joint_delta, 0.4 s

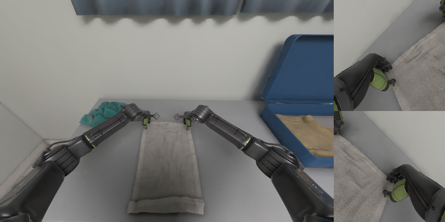R joints 53 28 -60 85 32 -68 45, 593 -121 782, 0 1 -100, 99 11 0, 31, tips 15 24 124, 21 70 125, 4 70 125, -13 71 122, -27 73 109. L joints 54 27 -61 81 34 -66 41, 604 122 780, 0 1 -100, -99 15 1, 32, tips 14 -24 124, 21 -70 125, 4 -70 125, -12 -71 122, -28 -73 110. Torso joints 367. Base. Head 0 42. Camera 107 0 1342, 74 0 -67, 0 -100 0

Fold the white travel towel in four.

R495498499494496508500499t500500500m500500500r500500500l500500500 L496498499493497507499499t500500500l500500500 B500500500
